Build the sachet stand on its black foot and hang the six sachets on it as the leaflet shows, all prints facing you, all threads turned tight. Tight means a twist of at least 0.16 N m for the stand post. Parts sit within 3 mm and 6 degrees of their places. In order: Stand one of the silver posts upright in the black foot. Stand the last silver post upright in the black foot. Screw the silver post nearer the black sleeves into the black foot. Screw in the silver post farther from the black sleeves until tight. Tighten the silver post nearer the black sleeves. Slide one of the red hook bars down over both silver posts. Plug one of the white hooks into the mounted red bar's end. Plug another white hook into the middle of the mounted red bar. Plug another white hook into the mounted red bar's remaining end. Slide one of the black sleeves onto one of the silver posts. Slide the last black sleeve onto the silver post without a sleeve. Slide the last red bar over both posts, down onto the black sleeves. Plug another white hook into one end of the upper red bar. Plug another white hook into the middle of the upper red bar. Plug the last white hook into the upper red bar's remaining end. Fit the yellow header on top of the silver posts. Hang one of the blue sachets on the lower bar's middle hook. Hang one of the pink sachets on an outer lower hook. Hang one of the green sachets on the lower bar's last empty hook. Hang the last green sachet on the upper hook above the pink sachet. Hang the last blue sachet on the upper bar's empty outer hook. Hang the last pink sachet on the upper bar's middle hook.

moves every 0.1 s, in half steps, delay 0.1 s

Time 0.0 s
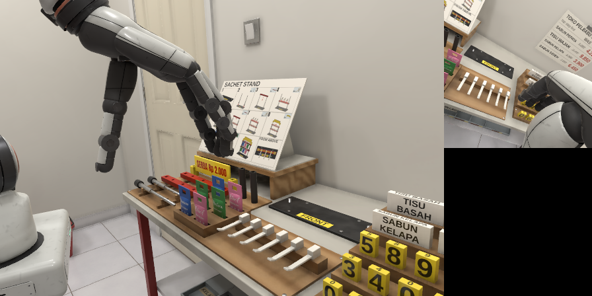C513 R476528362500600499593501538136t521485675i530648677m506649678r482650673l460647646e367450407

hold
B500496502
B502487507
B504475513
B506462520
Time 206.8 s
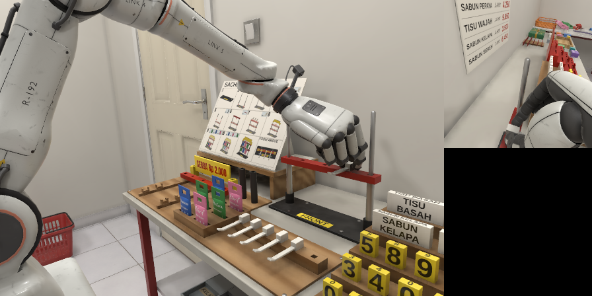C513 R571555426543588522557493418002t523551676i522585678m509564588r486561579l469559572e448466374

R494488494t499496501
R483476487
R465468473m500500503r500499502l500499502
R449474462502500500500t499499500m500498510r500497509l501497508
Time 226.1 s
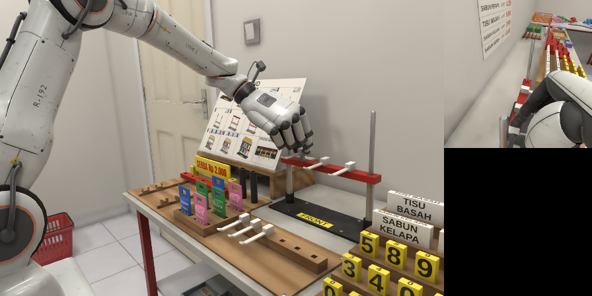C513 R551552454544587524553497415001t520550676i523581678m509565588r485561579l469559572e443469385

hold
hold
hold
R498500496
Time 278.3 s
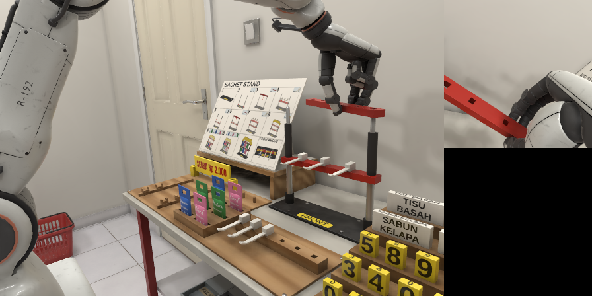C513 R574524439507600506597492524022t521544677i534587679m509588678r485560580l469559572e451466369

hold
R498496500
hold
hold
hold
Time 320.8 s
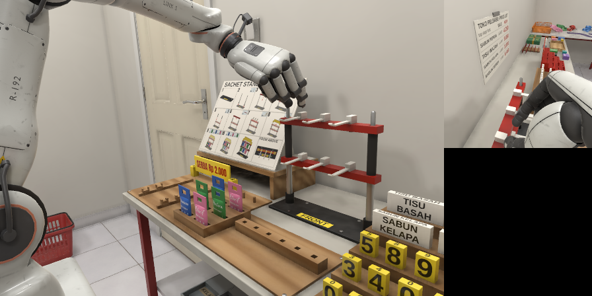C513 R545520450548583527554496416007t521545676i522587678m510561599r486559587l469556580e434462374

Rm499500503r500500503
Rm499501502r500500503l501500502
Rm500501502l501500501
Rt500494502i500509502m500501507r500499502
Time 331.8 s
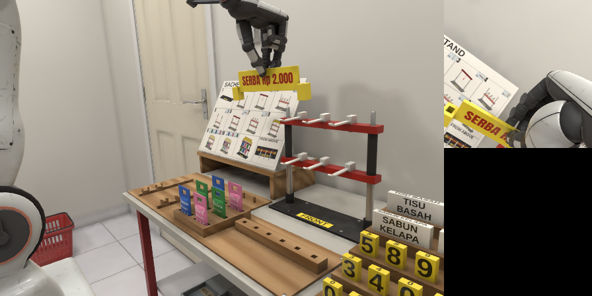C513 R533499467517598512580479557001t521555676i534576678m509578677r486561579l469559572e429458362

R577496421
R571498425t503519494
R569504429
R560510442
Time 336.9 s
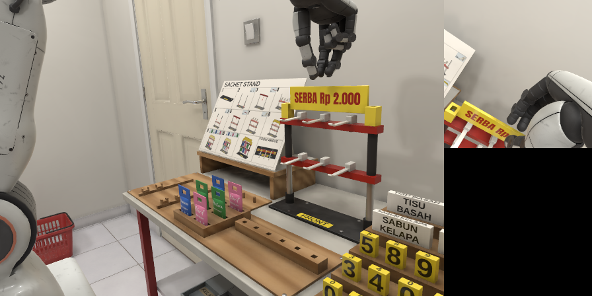C513 R557502437506600504584493553016t521547677i534585678m509585678r486557593l469556584e441461362

hold
hold
hold
hold
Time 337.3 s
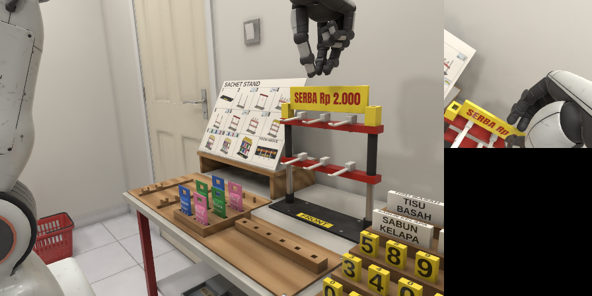C513 R556501436505600504584493553016t521547677i534585678m509585678r486557593l469556584e440461362

Rt500494501i500509502m500496497
Rt499475503i498530504m499481479
Rt500456502i493547502m499475454
Rt501452498i490547496m500486443
Rt502465496i491531494m501498457
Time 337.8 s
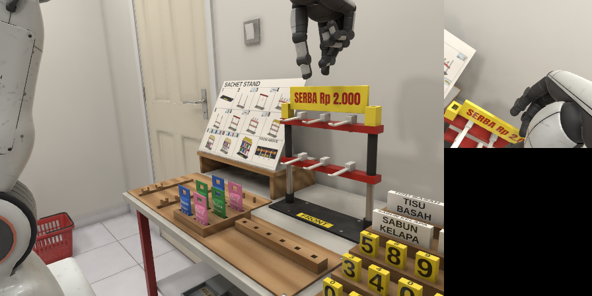C513 R556501436505600504584493553048t520522680i531617683m507564651r486557593l469556584e440461362

Rt500480496i494515496m501501480
Rm501500492
Rt500497499
R496498496500502500500t500502501i500497501
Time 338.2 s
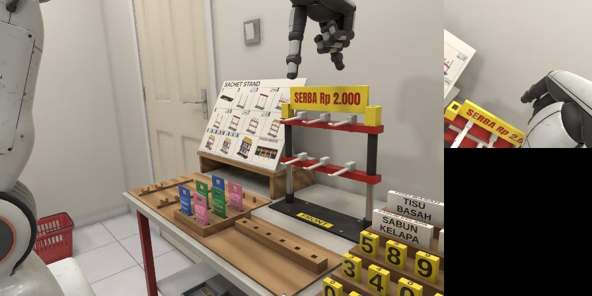C513 R556501436505600504584493553098t521485676i522649676m509561608r486557593l469556584e440461362

R488502492500506500500t500508502i500493502
R478506489500512502500t500513501i500488501
R459512482498520502500t500512500i500490500
R445520474496528504500t500508500i500492499
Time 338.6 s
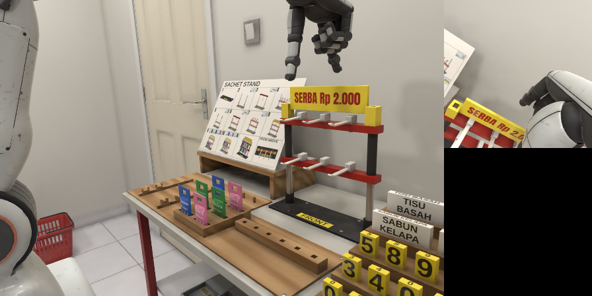C513 R554502435505600504587494549087t521492677i521639679m509561606r486557593l469556584e437460361

R435522468496532504500i500491499
R433526468496534504500t500503498i500488500
R431528469498536504500t500509499i500488500
R431528473498534506500t500511500i500487500
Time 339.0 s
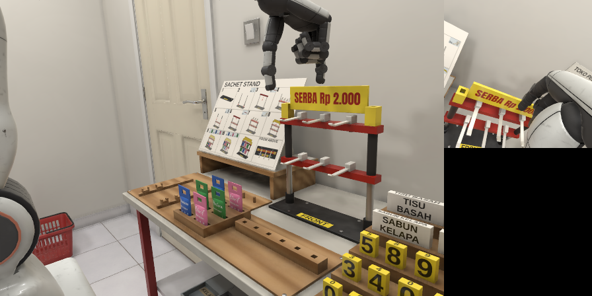C513 R541507429503600502596496528071t521501677i522625678m509561606r486557593l469556584e425457354

R429534483500534504500t500512500i500488500
R428540497504534502500t500512500i500495500
R426546507508534500500t500511500i500495500
R426546513510532498500t500499500i500499500
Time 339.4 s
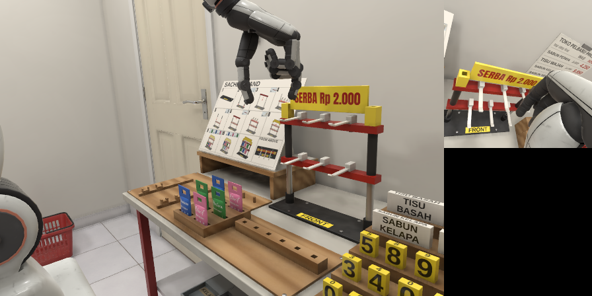C513 R526514426503600504600497502049t521516677i522611678m509561606r486557593l469556584e416457347

R425548517512532496500t500503500i500492500m500500498r500500499l501500499
R423550519514532495500t500501500i500499500m500500499r500500501l501500500
R425548519514532497500t500505500
R427550517512532498500t500504500i500499500r499500500
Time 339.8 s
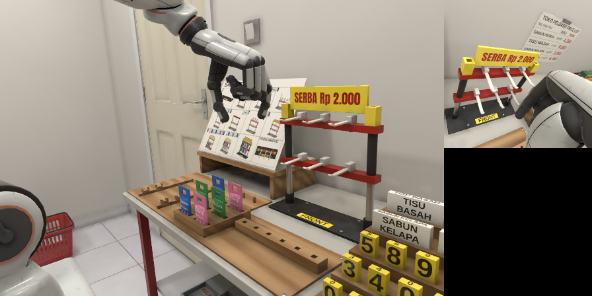C513 R511525430510599513597493477041t521521677i522605678m509561605r486557593l470556584e411457341

R427550519512532498500i500501500r499500500
R425552519514532497500t500502500
R425550519514532497500
R425550519514532497500
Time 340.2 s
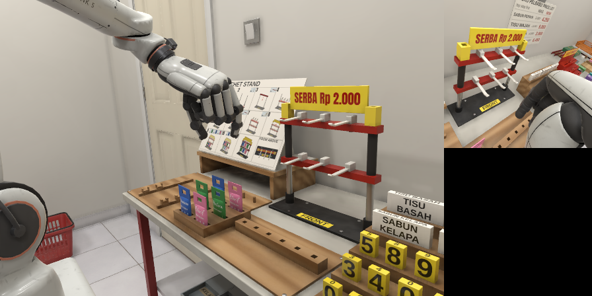C513 R495535435518596521588493454039t521525677i522607678m509561605r486557594l470555584e413457339

R425550519514532497500
R425552519512532500500
R427550519512530500500
R429552519514530497500
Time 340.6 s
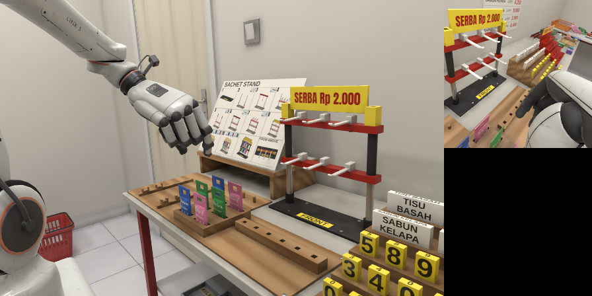C513 R480545439528593525574496433038t521525677i522608678m509561605r486557594l470555584e416457345

R438554514512526498500
R454556512508520500500
R474558507504512502500
R490556502
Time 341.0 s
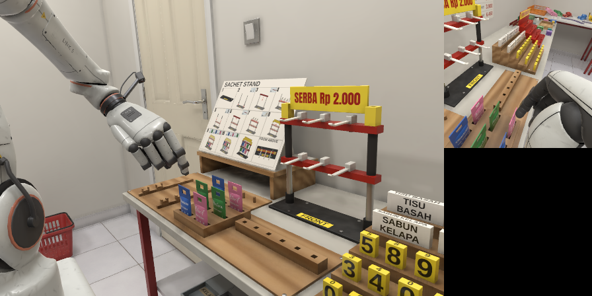C513 R467557443537589527560500420038t521525677i522608678m509561605r486557594l470555584e417457357

R500544498
R502528498
R502512498
R500504498
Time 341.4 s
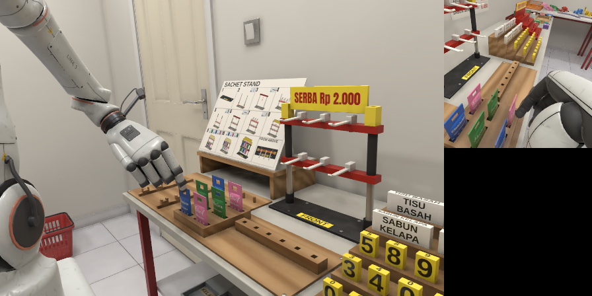C513 R466566444537589527558501419038t521525677i522608678m509561605r486557594l470555584e417458363

hold
R500498498
hold
hold
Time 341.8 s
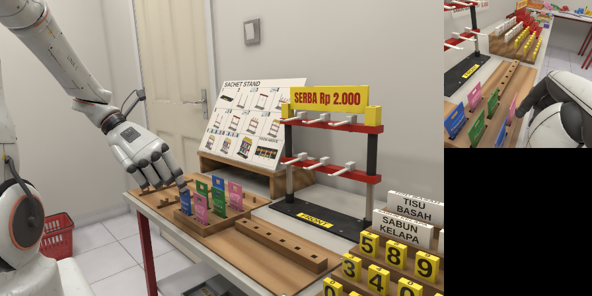C513 R466567444536589527559501419038t521525677i522608678m509561605r486557594l470555584e417458363

hold
R502500498
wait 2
R502498498
hold
R502504500502500500500
R502516500
R506528502
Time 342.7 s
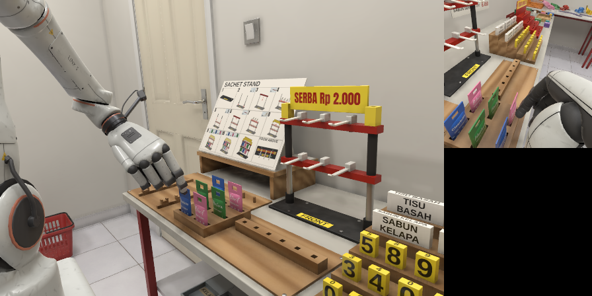C513 R466568444536589528558502419038t521525677i522608678m509561605r486557594l470555584e417458363

R510538506
R514538507502500500500
R516528509
R514518507
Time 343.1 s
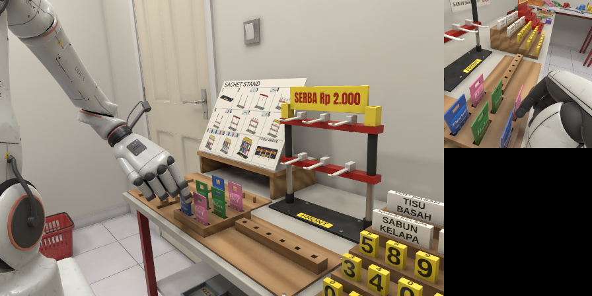C513 R469576446536589528558502419038t521525677i522608678m509561605r486557594l470555584e418459369

R512508506
R508504502
hold
hold
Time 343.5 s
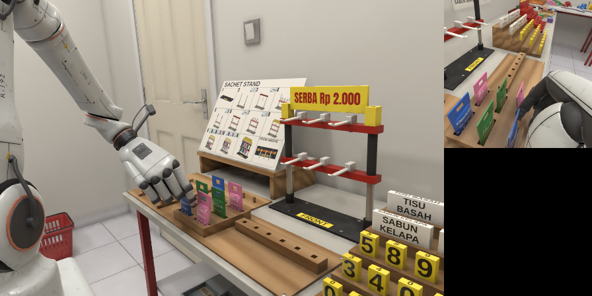C513 R471578447536589528558502419038t521525677i522607678m509561605r486557594l470555584e418460372

hold
R502498500t500505500i500495500
hold
Rt500505500i500495500
Rt499500500i499500500
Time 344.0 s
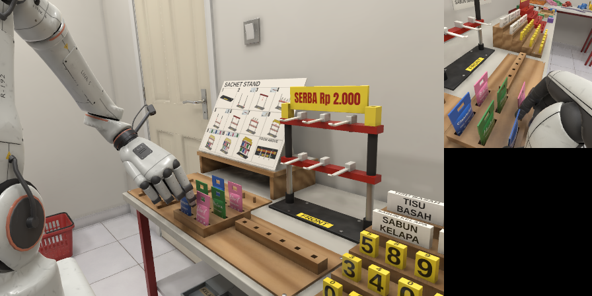C513 R471578447536589528558502419033t522529677i522604678m509561605r486557594l470555584e419460372

Rt500503499i500496499r500500499
Rt501507499i501493499m500500496r500501496l500501497
Rt501510499i501490499m500499495r500500496l501500496
Rm500500495r500500496l501501496
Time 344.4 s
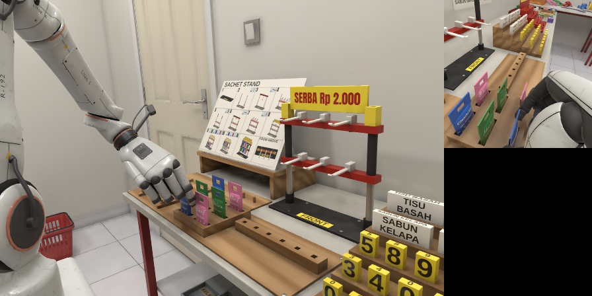C513 R471578447536589528558502419031t521530676i522602678m509561603r486557591l470556582e419460372

Rt501510498i501490498m500500495r500500496l501501496
Rt500511498i501490498m500500495r500501496
R500494498m500500496r500501496l500501497
R500486496m500500496r500501496l500501497
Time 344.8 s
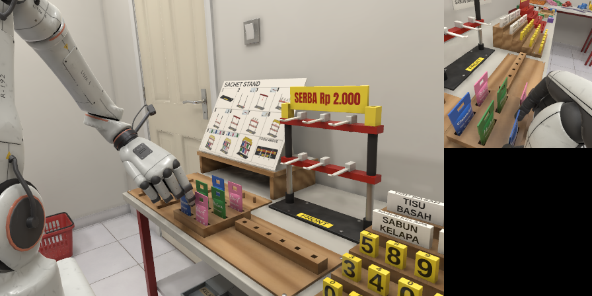C513 R471578447536589528558502419028t521532676i522601678m509561596r486557586l470557578e419460372

R500468498t501509499m500500496r500501496l500501497
R500446498
R502422498m500501497r500501497l500501497
R508408498
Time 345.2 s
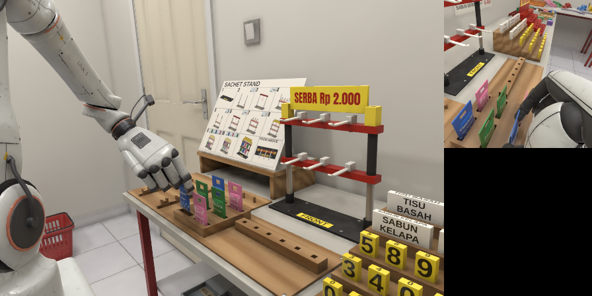C513 R471569447536589528559502419026t521533676i521600678m509561591r486558582l469559574e418459368

R524410493i501491499m500502498r499502498
R548422488
R571450481
R591474477
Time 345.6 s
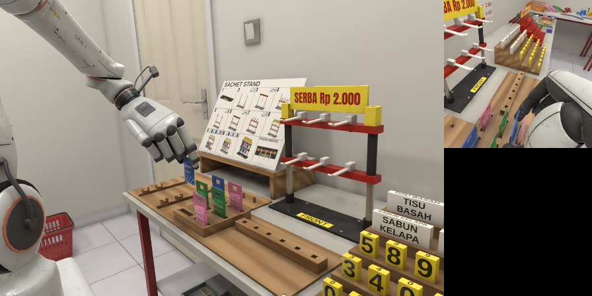C513 R478551445535589529559503419027t521533676i522600678m509563589r485560580l469559572e418457358

R603494472
R609500468
R607504468
R605506468
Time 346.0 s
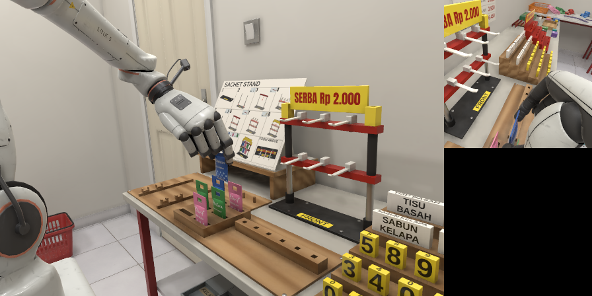C513 R500550440535589528559503419027t521533676i522600678m509563589r485560580l469559572e419457356

R607508466
R607510464
R601518462
R597530458
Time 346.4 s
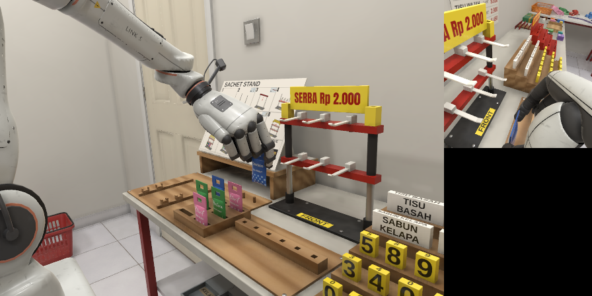C513 R522552433535589528559503419027t521533676i522600678m509563589r485560580l469559572e423457359

R585536461
R571536471
R554530486
R534520499
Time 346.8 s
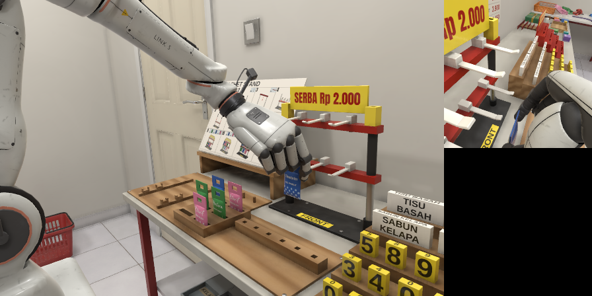C513 R540560426535589528559503419027t521533676i522600678m509563589r485560580l469559572e430459363

R516508503
R506504502
hold
hold
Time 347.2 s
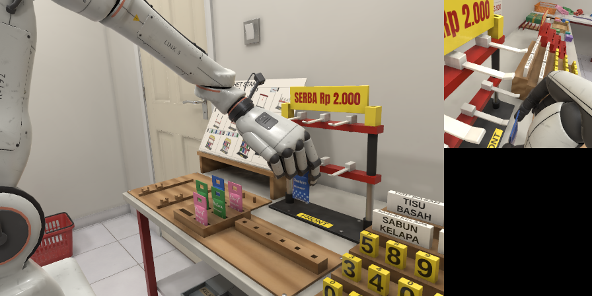C513 R543562427536589528558502419027t521533676i522600678m509563589r485560580l469559572e433460366

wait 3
R498498498
hold
R498498498
hold
hold
R504498500498500500500
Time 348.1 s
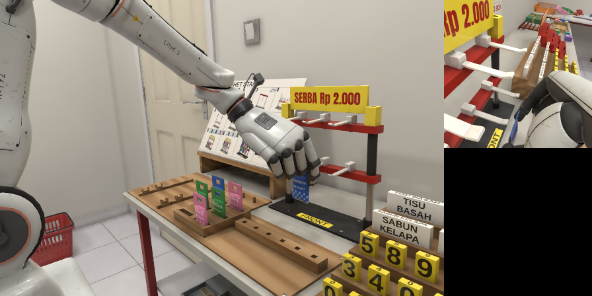C513 R543562427536589528558502419027t521533676i522600678m509563589r485560580l469559572e433460366

R508496504498500502500
R514498507498500502500
R520502511498500502500
R527504517
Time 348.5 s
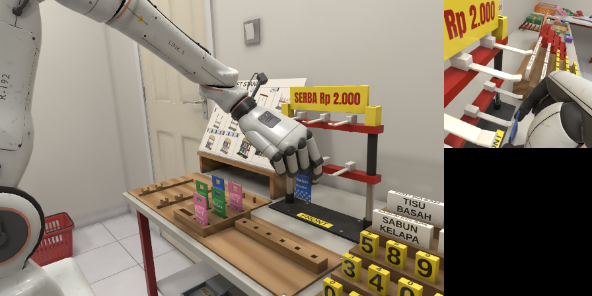C513 R545562428535590526558501419027t521533676i522600678m509563589r485560580l469559572e435461368

R527504519
R525502517
R521500517
R514500511
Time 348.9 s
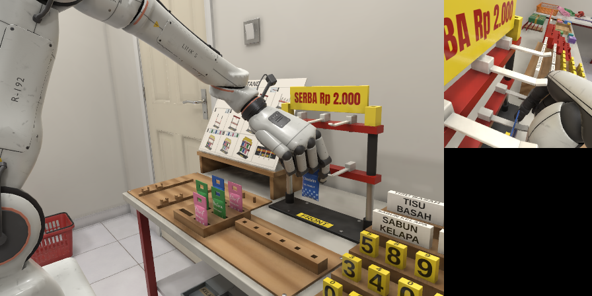C513 R551563432534590526558501419027t521533676i522600678m509563589r485560580l469559572e440463372

R508500506
hold
hold
hold
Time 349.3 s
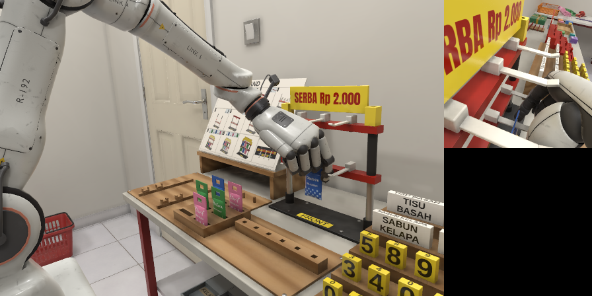C513 R553563434535590526558501419027t521533676i522600678m509563589r485560580l469559572e442464374

R500498498t500504499i500496499
Rt501500500i500499500
Rt500499500i500501500
Rt500499500i500502500
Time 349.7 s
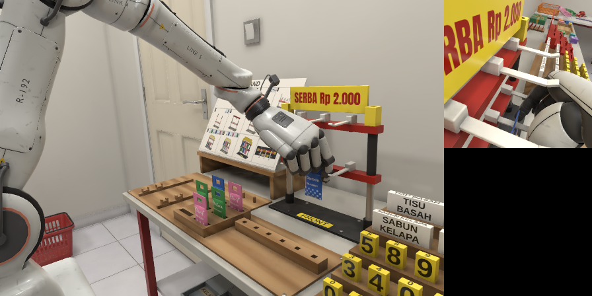C513 R553563434535590526558501419029t522532676i521601678m509563589r485560580l469559572e442464374

Rt500498500i501502500
Rt500498500i500502500
Rt500494500i500506500m500499506r500500504l501498504
Rt500495500i500504500m500498510r500498505l500498504
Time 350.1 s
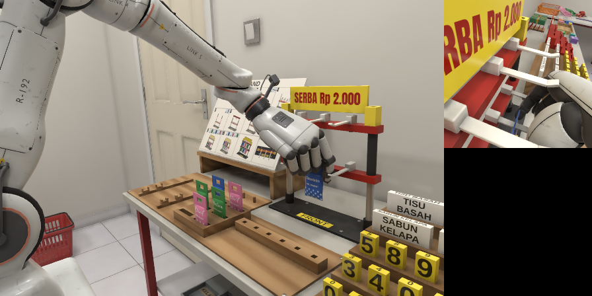C513 R553563434535590526558501419033t522529677i522604678m509563589r485560580l469559572e442464374

Rt500497500m500498511r501496506l501497508
Rm499500509r500498508l500499505
Rl501500504
Rm500501503r500501505l501500502
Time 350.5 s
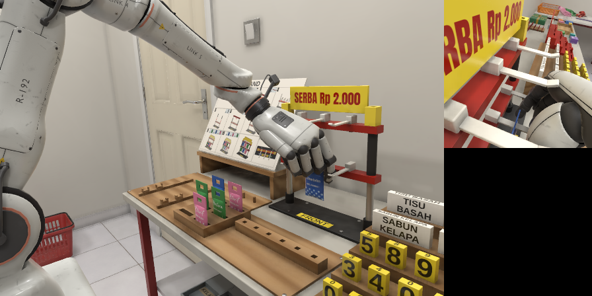C513 R553563434535590526558501419038t522525677i522607678m509561603r486556589l469556580e442464374

Rm500500502r500500503l501500502
Rl500500502
Rl500500502
R492496494
R481494485l501499501
